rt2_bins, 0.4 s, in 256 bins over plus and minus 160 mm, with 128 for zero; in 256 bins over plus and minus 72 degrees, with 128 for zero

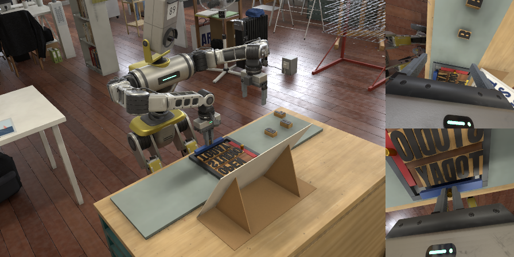R 371 -3 70, 0 0 -100, 0 -100 0, 13. L 414 230 205, 0 0 -100, 100 0 0, 104. Base. Camera 1405 -774 904, -71 48 -51, 60 79 -10

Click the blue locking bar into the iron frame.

0 133 129 124 128 128 128 239 128 128 128 128 128 128 15 128 128 128
